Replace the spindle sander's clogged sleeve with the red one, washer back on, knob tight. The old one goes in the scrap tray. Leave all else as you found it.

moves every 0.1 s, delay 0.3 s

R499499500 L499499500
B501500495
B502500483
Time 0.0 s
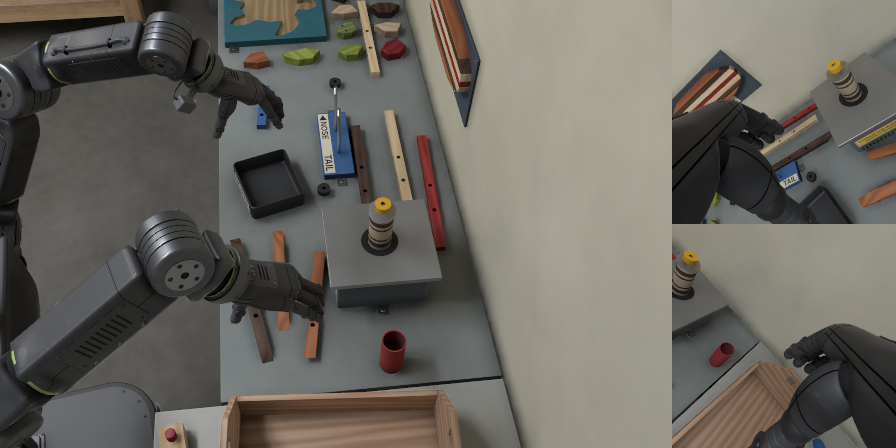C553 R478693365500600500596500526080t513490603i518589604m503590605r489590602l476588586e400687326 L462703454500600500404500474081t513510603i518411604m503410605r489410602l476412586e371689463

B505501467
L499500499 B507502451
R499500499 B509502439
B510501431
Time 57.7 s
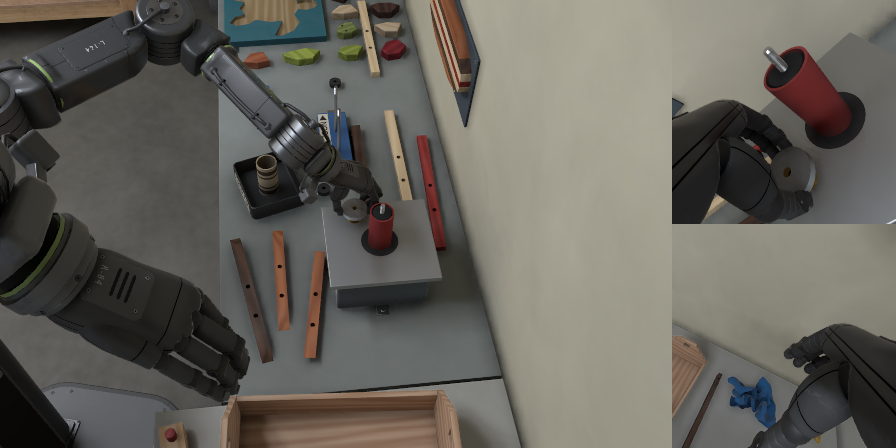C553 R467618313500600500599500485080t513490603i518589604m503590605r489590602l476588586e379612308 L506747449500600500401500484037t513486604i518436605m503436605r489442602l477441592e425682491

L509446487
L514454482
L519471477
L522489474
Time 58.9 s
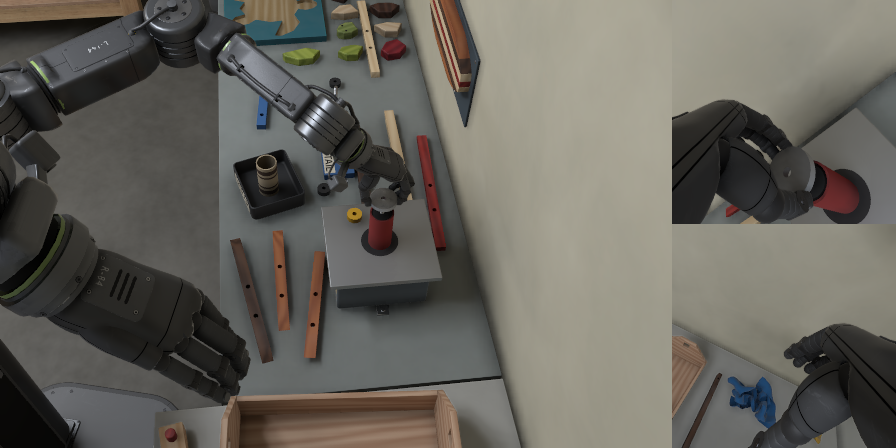C553 R467618313500600500599500485080t513490603i518589604m503590605r489590602l476588586e379612308 L517727437500600500401500484037t513486604i518436605m503436605r489442602l477441592e434674480

L499503499
L499506499
L499509498
L499510499
L498510499
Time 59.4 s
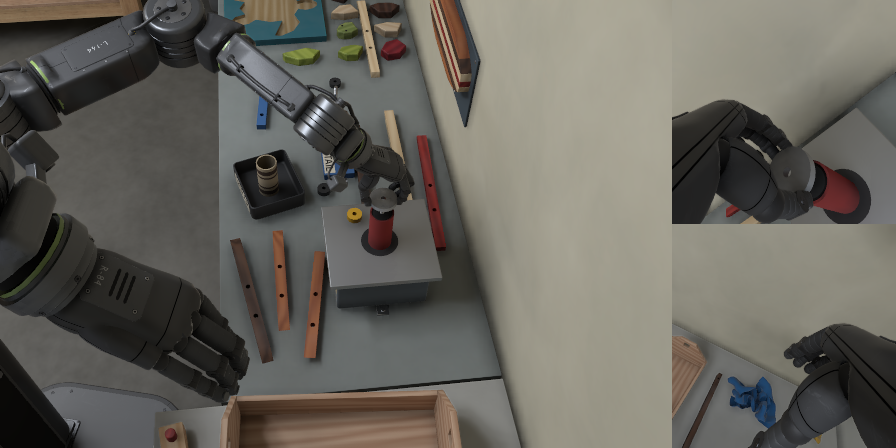C553 R467618313500600500599500485080t513490603i518589604m503590605r489590602l476588586e379612308 L517728437500600500401500484037t513486604i518436605m503436605r489442602l477441592e434675480

L498510499
L498509499
L499508500
L499505500
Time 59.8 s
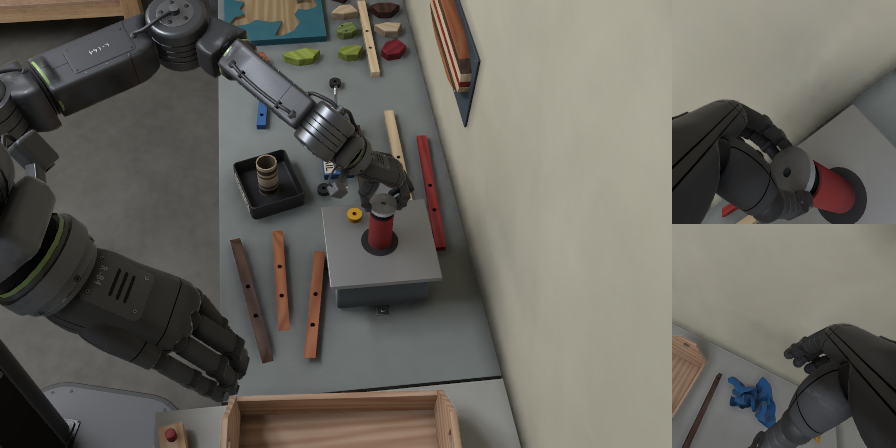C553 R467618313500600500599500485080t513490603i518589604m503590605r489590602l476588586e379612308 L517731437500600500401500484037t513486604i518436605m503436605r489442602l477441592e434676480

hold
Lt500482496
hold
hold
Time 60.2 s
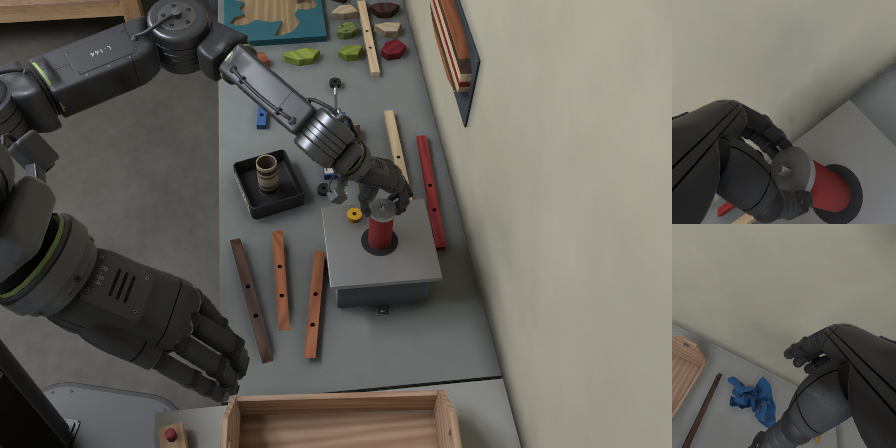C553 R467618313500600500599500485080t513490603i518589604m503590605r489590602l476588586e379612308 L517734437500600500401500484037t513486604i518436605m503436605r489442602l477441592e434678480

L499500500t500491499i500505499m500504499
L499501500t501500500i500501500m500501500
Lt500501500i500499500m500499500r500499500l500499500
L498499500t500501500i500498500m500498500r500498500l500498500e501495498
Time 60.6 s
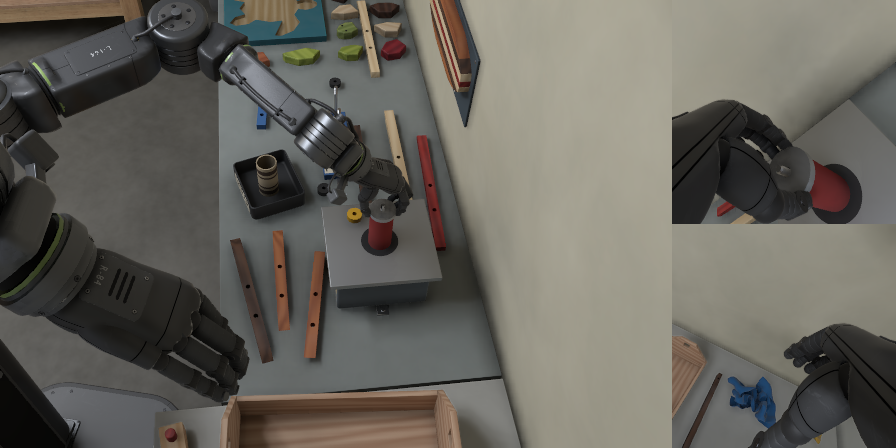C553 R467618313500600500599500485080t513490603i518589604m503590605r489590602l476588586e379612308 L517734437500600500401500484037t512486604i518436605m503436605r489442602l477441592e434678480

L497489501t500501500i500497500m500497500r500497500l500497500e500493500
L496477503t500502500i500497500m500497500r500496500l500496500e497488503
L490464510t500507500i500493500m500493500r500488500l500488500
L483459518t500506500i500495500r500488500l500487500
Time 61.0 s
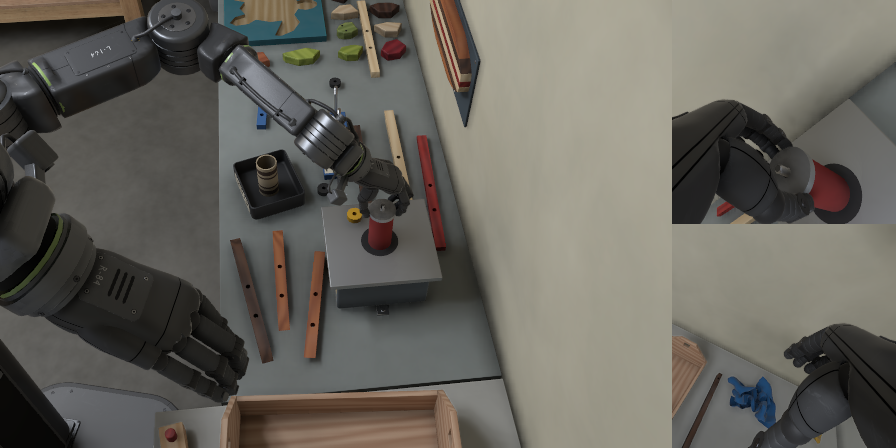C553 R467618313500600500599500485080t513490603i518589604m503590605r489590602l476588586e379612308 L517734437500600500401500484042t513488604i518434605m503434605r489441602l477439592e434676480

L478469523m500496500
L477488525r500496500
L479515522
L483536518
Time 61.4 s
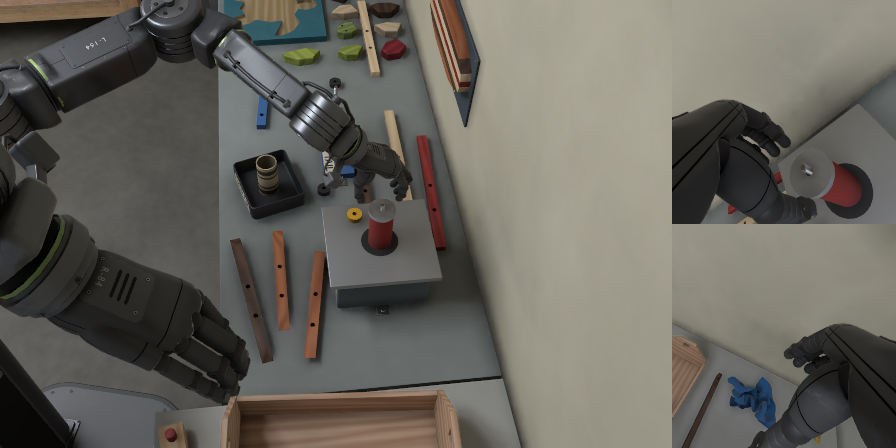C553 R467618313500600500599500485080t513490603i518589604m503590605r489590602l476588586e379612308 L514723441500600500401500484053t513494604i518428605m503427605r489429602l476426592e430672486

L488552512
L492558507e500520502
L495551503e502515498
L497540501
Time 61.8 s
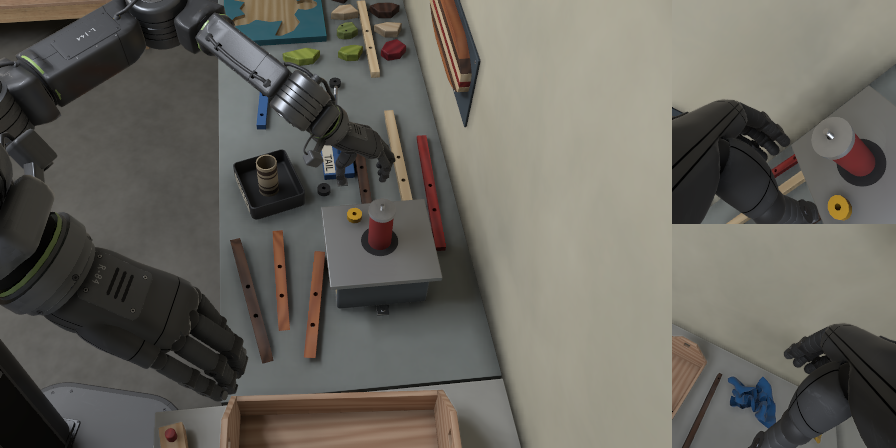C553 R467618313500600500599500485080t513490603i518589604m503590605r489590602l476588586e379612308 L507728448500600500401500484055t513495604i518428605m503427605r489427602l476425592e424676492

L498523500
hold
hold
hold
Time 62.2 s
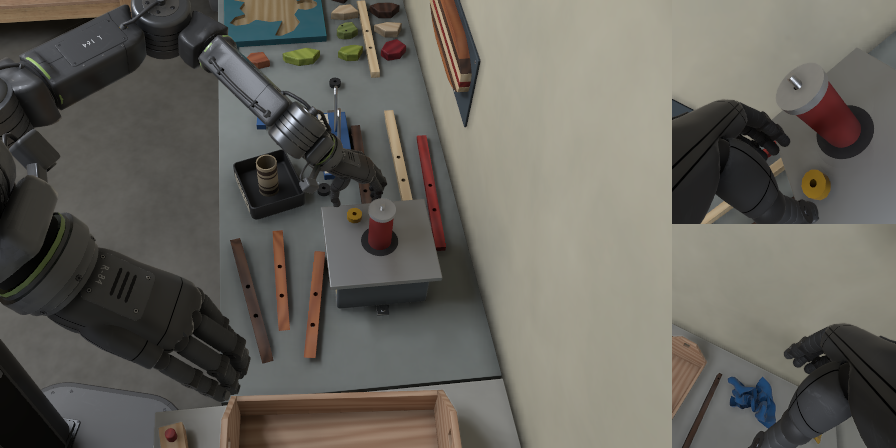C553 R467618313500600500599500485080t513490603i518589604m503590605r489590602l476588586e379612308 L506745449500600500401500484055t513495604i518428605m503427605r489427602l476425592e425681491

hold
L498507500t500493500i500506500m500506500r500505500l500505500
L498514500t500488500i500511500m500511500r500511500l500511500
L498519500t500487500i500512500m500512500r500512500l500511500
L498516500t500489500i500512500m500512500r500512500l500510500
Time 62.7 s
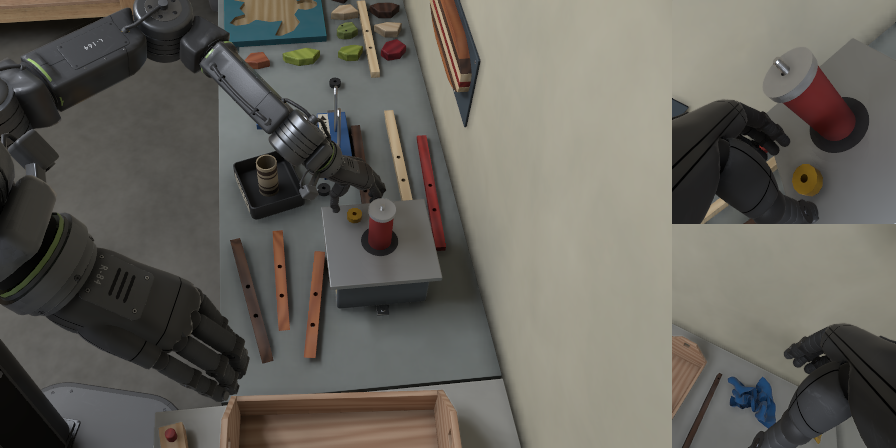C553 R467618313500600500599500485080t513490603i518589604m503590605r489590602l476588586e379612308 L506747449500600500401500484054t513494604i518428605m503427605r489427602l476425592e425681491

L498511500t500490500i500512500m500512500r500512500l500511500
Lt500491500i500506500m500505500r500506500l500507500
Lt500502500i500501500m500505500r500505500l500505500
Lt501494498i499505498m500501499r500505500l500505500
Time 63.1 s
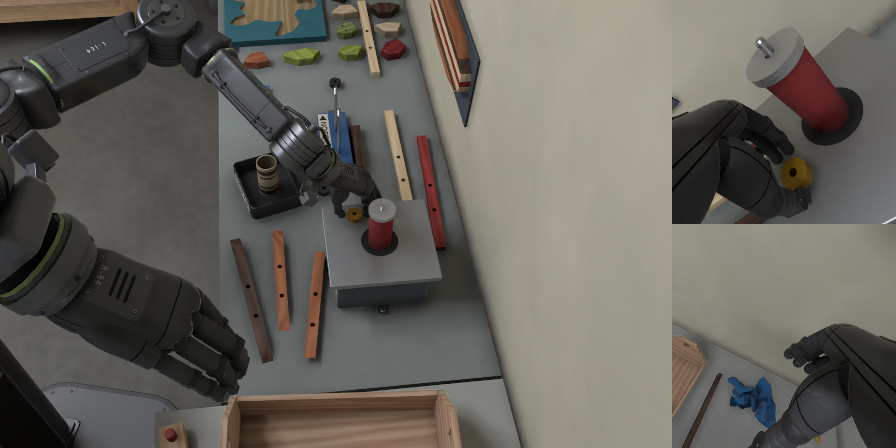C553 R467618313500600500599500485080t513490603i518589604m503590605r489590602l476588586e379612308 L506753450500600500401500484026t513481605i518442606m503441605r489441603l476439592e426684491

Lt501486495i499510497m500504498
Li499509497
Lt501485496i500509498m501504499l501502500
Lr500501500
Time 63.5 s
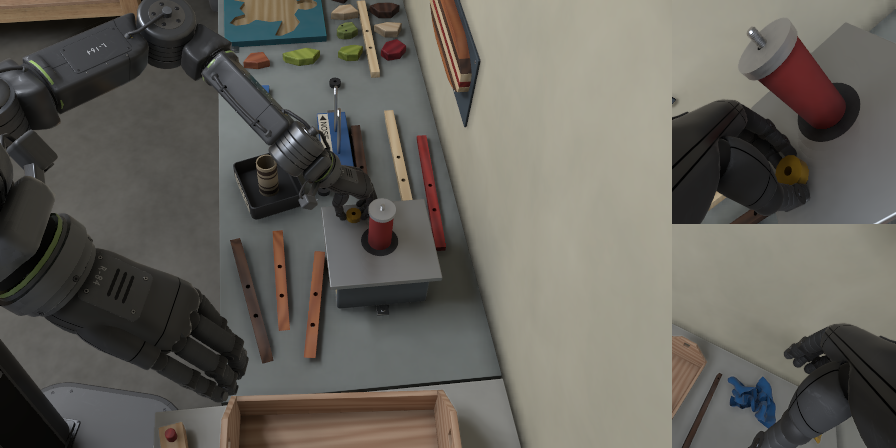C553 R467618313500600500599500485080t513490603i518589604m503590605r489590602l476588586e379612308 L505753450500600500401500484022t513479604i518445605m503445606r489449603l476447592e426684490

Lt501485496i500510497
Li499510497m500505498
hold
Lt501484495
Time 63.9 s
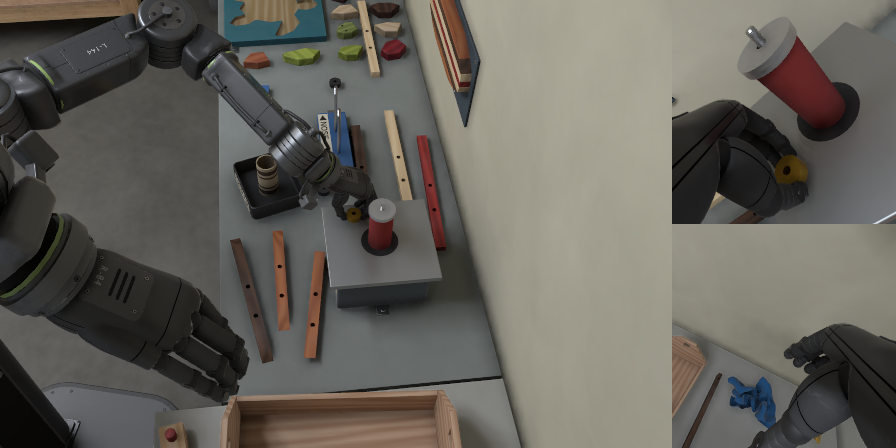C553 R467618313500600500599500485080t513490603i518589604m503590605r489590602l476588586e379612308 L505753450500600500401500484020t513478604i518445606m504445605r489451603l477449592e426684490

Li499510497
Lt501483495
Li499511497
Lt502483495m500506498
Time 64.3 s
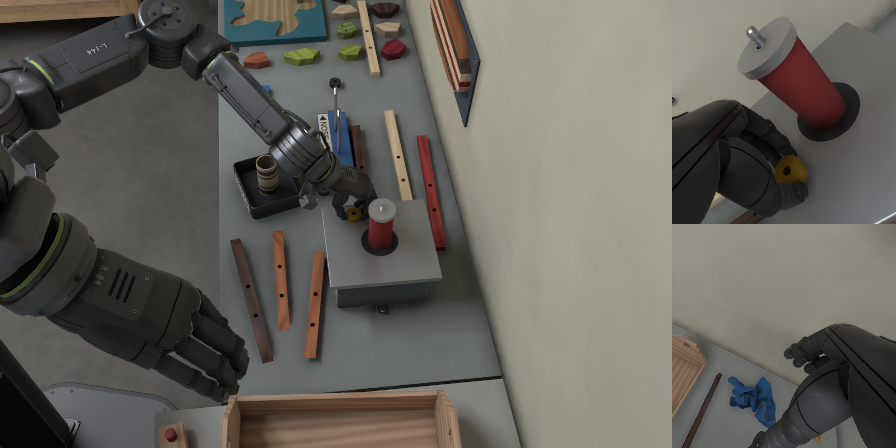C553 R467618313500600500599500485080t513490603i518589604m503590605r489590602l476588586e379612308 L506753450500600500401500484020t513478604i518446605m503445605r489451603l477450592e426684490

L499496499t502482495
L499491499500499500500
L499482499500496500500t502481494i500512496m501506498
L500473499500492500500
L501463498500487500500i499513496
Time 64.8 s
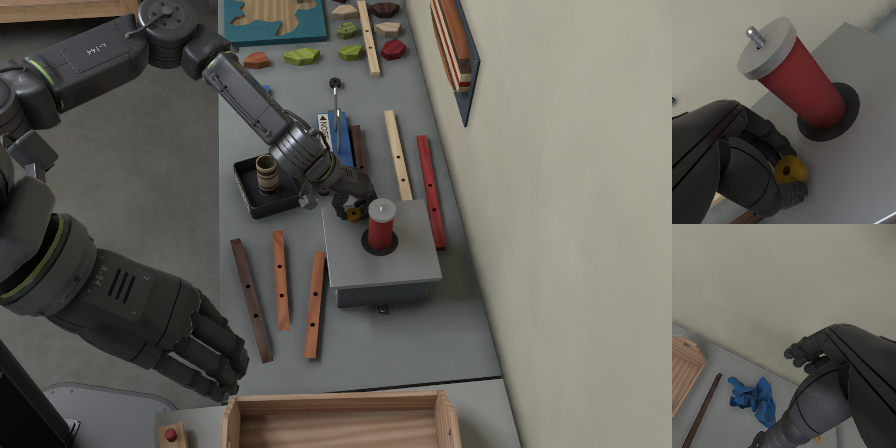C553 R467618313500600500599500485080t513490603i518589604m503590605r489590602l476588586e379612308 L505753450500600500401500484020t513477604i518445606m503445605r489451603l477450592e426684491

L502456496500483500500e507482492
L505451492500481500500
L508450489500479500500
L513454485501479500500e520473472
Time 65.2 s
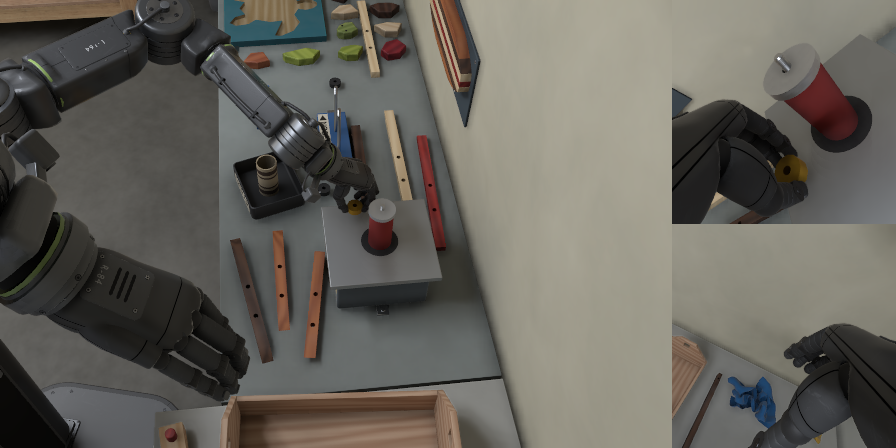C553 R467618313500600500599500485080t513490603i518589604m503590605r489590602l476588586e379612308 L506744449500600500404500474019t513477604i518445606m503445605r489451603l477450592e426680490

L516460480501480500500e524469463
L519470477501482500500e524469458
L519483477500485500500e523477457
L516497481500487500500e519486461
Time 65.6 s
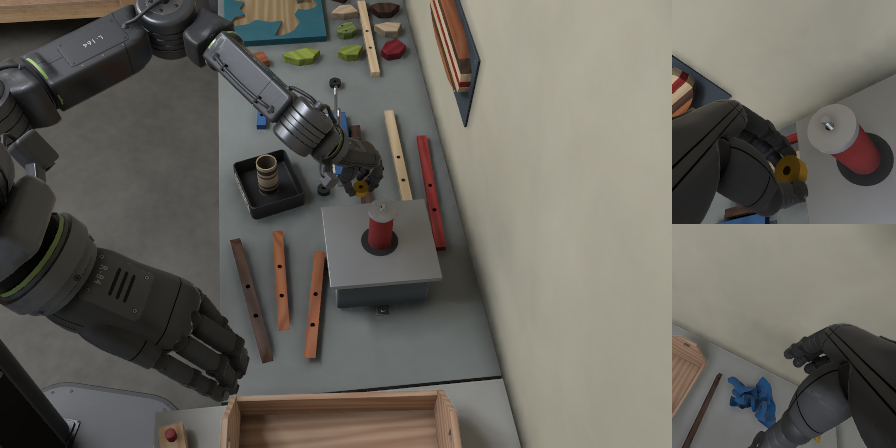C553 R467618313500600500599500485080t513490603i518589604m503590605r489590602l476588586e379612308 L509728446500600499413500451020t513477604i517445606m503445605r489451603l477450592e432671482

L511508487500489500500e514492468
L506511493500492499500e510496477
hold
hold
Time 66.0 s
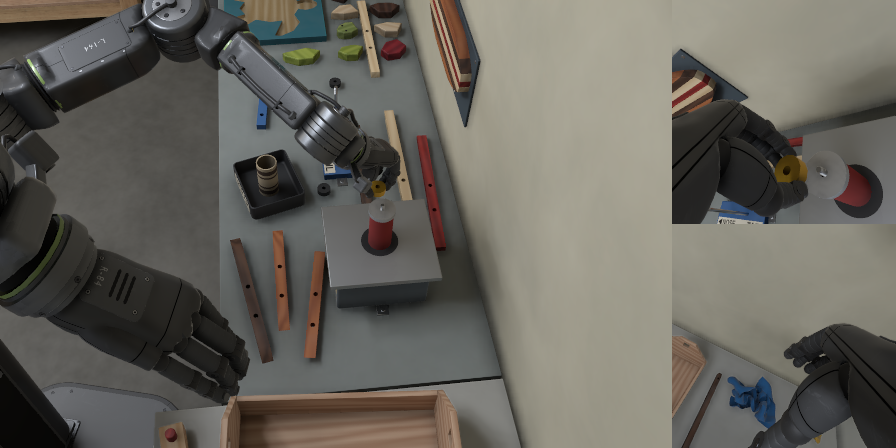C553 R467618312500600500599500485080t513490603i518589604m503590605r489590602l476588586e379612308 L516723438499600500423499436020t513477604i517445606m503445605r489451603l477450592e439665469

hold
hold
hold
L499502500
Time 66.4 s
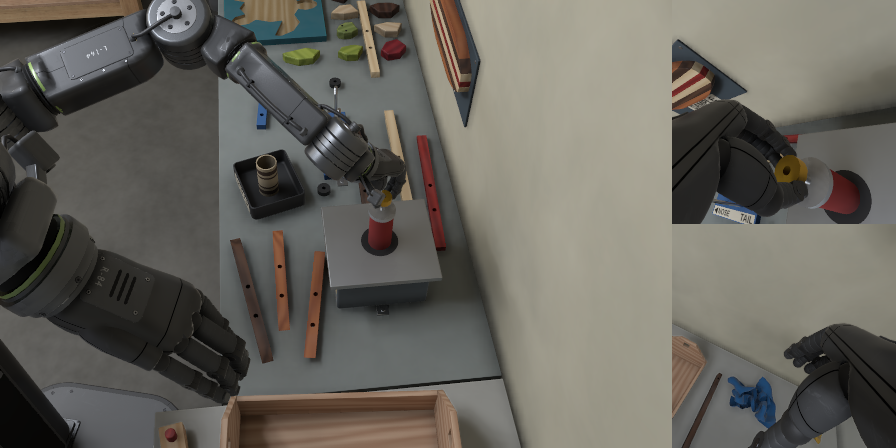C553 R467618313500600500599500485080t513490603i518589604m503590605r489590602l476588586e379612308 L517726437500600500426500432020t513477604i517445606m503445605r489451603l477450592e440664467

L499505500
L499506500
L499506500
L499506499
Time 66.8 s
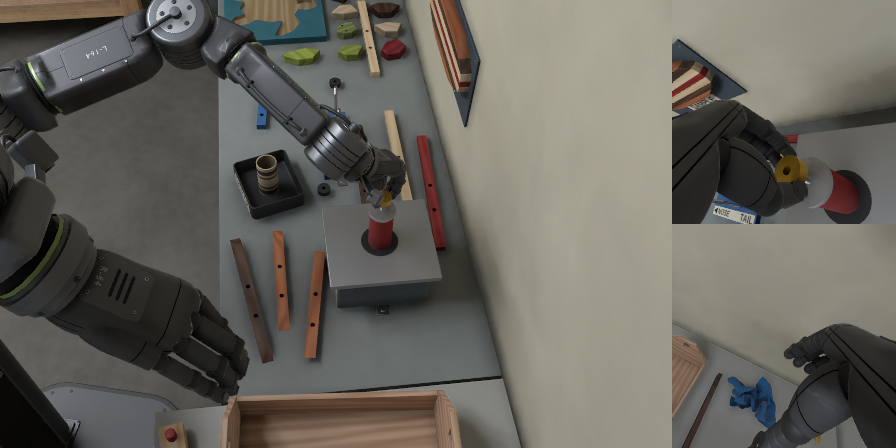C553 R467618313500600500599500485080t513490603i518589604m503590605r489590602l476588586e379612308 L517726437500600500426500432020t513477604i517445606m503445605r489451603l477450592e440665467

L499507499500502500500
L498505499500511500500
L498502500500522500500
L499500500500532500500
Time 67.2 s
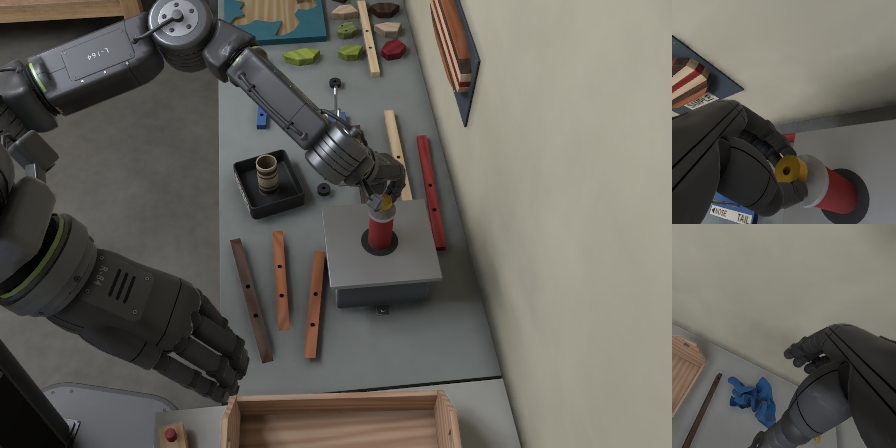C553 R467618313500600500599500485080t513490603i518589604m503590605r489590602l476588586e379612308 L517729437500600500426500433019t513477604i517445606m503445605r489451603l477450592e440666466

L499500500500535500500
L499500500500527500500e492502516
hold
hold
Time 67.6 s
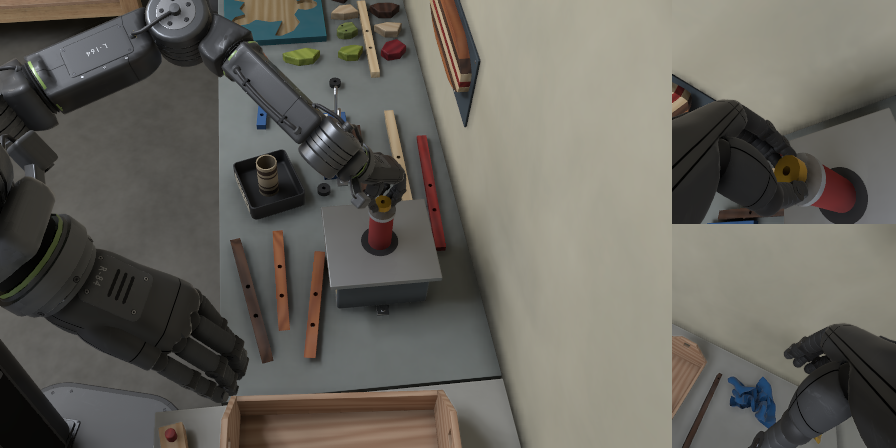C553 R466618313500600500599500485080t513490603i518589604m503590605r489590602l476588586e379612308 L517729437500600500409500458019t513477604i517446606m503445605r489451603l477450592e437667473

L499500500
hold
hold
L502499509500499500500t500490498i500506498m500503499
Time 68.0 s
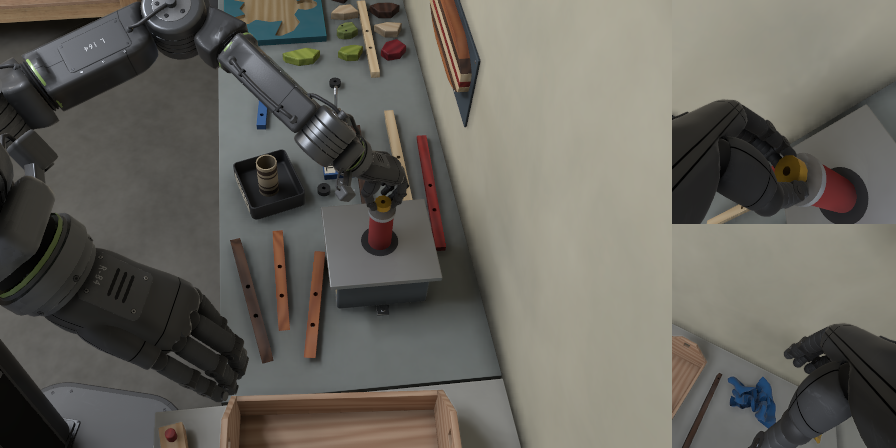C553 R467618313500600500599500485080t513490603i518589604m503590605r489590602l476588586e379612308 L517729437500600500405500470019t513477604i517446606m503445605r489451603l477450592e436667475

L506499517t499500500i500501500m500501500
L513499521500498500500t499500500i500499500m500499500r500499500l500499500
L520500520500497500500t498498499i500497500m500496500r500498500l500498500
L526500508500497500500t500496499i500496500m500496500r500497500l500497500
L526500495t503497499i500496500m500496500r500496500l500496500
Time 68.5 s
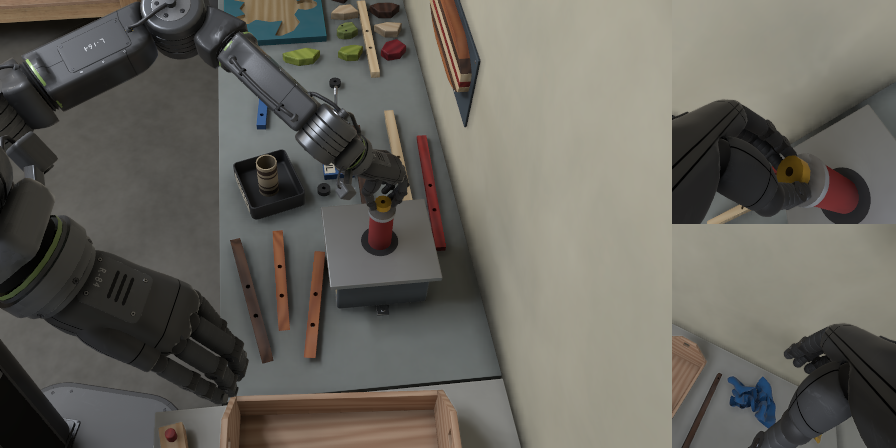C553 R466618312500600501599500485080t513490603i518589604m503590605r489590602l476588586e379612308 L518729439500600500405500470024t514484605i518447605m503447605r489451603l477450592e435667476

L517500482501498500500t503504499i500491500m500492500r500491500l501491500
L504499476501497499500t503507500i500491500m500492500r500487500l500489500e509497479
L489498479t501508500i500494500r500488500l500489500e503493491
L479498487500497499500t501509501l499492499e497492503
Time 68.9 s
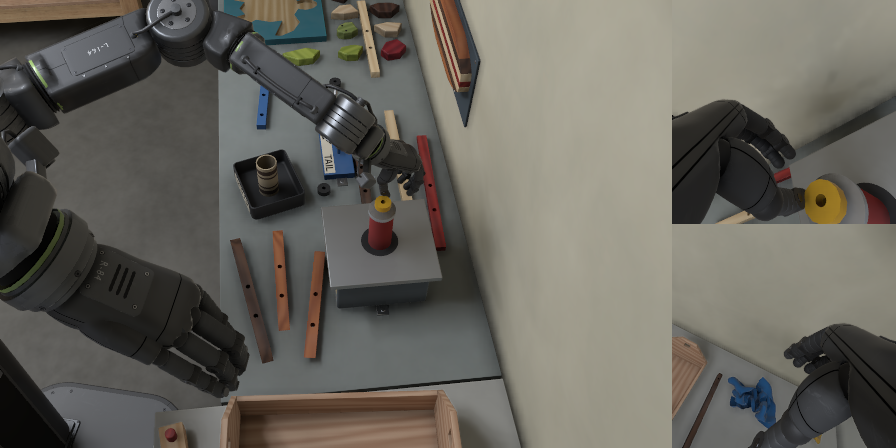C553 R467618313500600500599500485080t513490603i518589604m503590605r489590602l476588586e379612308 L526730443499600500406499467027t511482604i517442606m503442605r489448603l477446592e439670470

L476499500t500509501
L480500510500498500500t498507501
L487500517500498500500t497505500l500499500
L495500520500498500500t496502500
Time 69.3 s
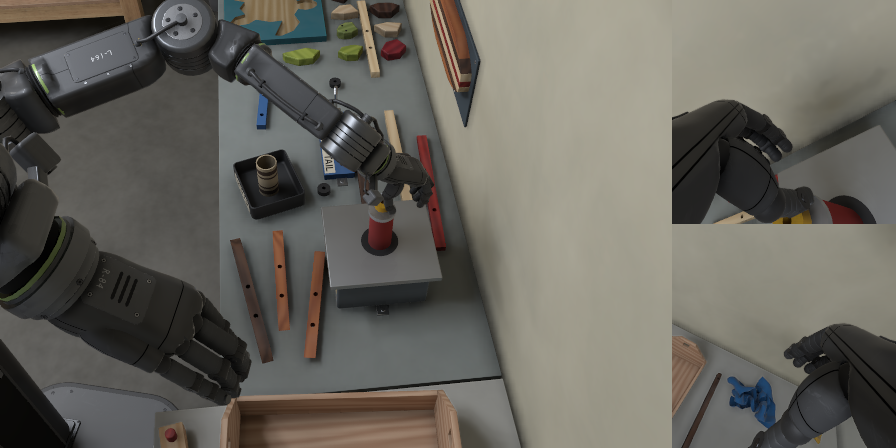C553 R467618312500600500599500485080t513490603i518589604m503590605r489590602l476588586e379612308 L524729436500600500407500465040t515487604i518435606m503435605r489435603l477433592e439667470

L505500520500498500500t496499500
L513499515500498500500t497496500
L519499505500498500500t498495500
L521499494500498500500t499493500
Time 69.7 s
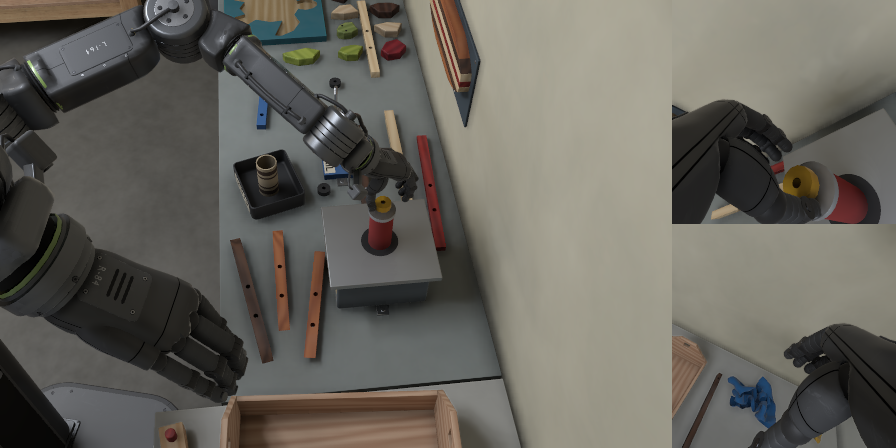C553 R467618313500600500599500485080t513490603i518589604m503590605r489590602l476588586e379612308 L520730441500600500407500462047t513494605i518435606m503435605r489434603l477432592e437667474

L514500482500498500500t502492500
L504500476500498500500t505493500
L490500477500497499500t507498500
L480500484t507503500e498493502
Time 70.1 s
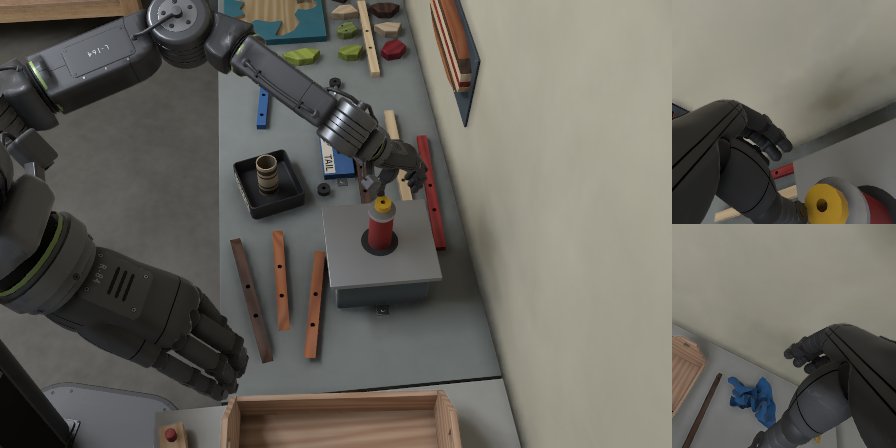C553 R467618313500600500599500485080t513490603i518589604m503590605r489590602l476588586e379612308 L526730444500600500408500460043t506490604i518435606m503435605r489434603l477432592e440669469

L476499495500497499500t505508501
L477499507500498500500t501509501
L484499516500498500500t498509501
L492500521500498501500t495507500
